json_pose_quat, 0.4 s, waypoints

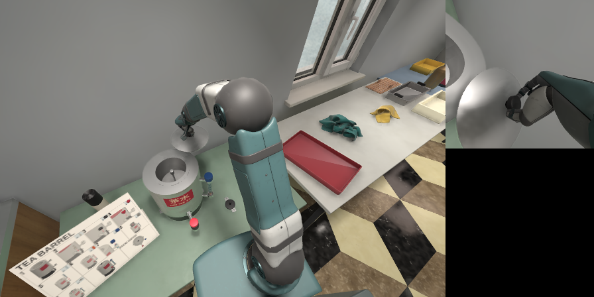R 661 100 405, 18 -28 -94, 83 55 0, 17, tips 19 24 124, 18 67 125, 6 45 62. Base. Camera 15 148 990, 63 -21 -75, -32 -95 0
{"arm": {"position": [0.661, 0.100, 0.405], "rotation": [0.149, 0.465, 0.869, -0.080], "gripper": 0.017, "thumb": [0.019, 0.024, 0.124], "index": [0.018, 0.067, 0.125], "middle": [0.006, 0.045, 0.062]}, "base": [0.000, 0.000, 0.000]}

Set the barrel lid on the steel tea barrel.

{"arm": {"position": [0.563, 0.195, 0.395], "rotation": [0.156, 0.375, 0.911, -0.065], "gripper": 0.002, "thumb": [0.020, 0.057, 0.112], "index": [0.020, 0.036, 0.112]}}
